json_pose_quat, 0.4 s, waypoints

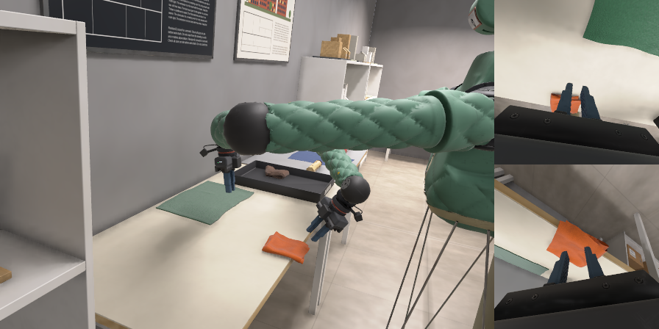R 478 85 71, 52 4 -85, -64 68 -36, 30. L 790 93 163, -18 0 -98, 1 -100 0, 17. Base. Camera 246 1229 618, 38 -88 -28, -91 -42 8
{"right": {"position": [0.478, 0.085, 0.071], "rotation": [0.257, -0.391, 0.879, -0.092], "gripper": 0.030}, "left": {"position": [0.790, 0.093, 0.163], "rotation": [0.002, -0.996, -0.006, 0.088], "gripper": 0.017}, "base": [0.000, 0.000, 0.000]}

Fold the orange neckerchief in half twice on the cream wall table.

{"right": {"position": [0.467, 0.079, 0.047], "rotation": [0.365, -0.522, 0.737, -0.226]}, "left": {"position": [0.790, 0.093, 0.162], "rotation": [0.002, -0.996, -0.005, 0.088]}}
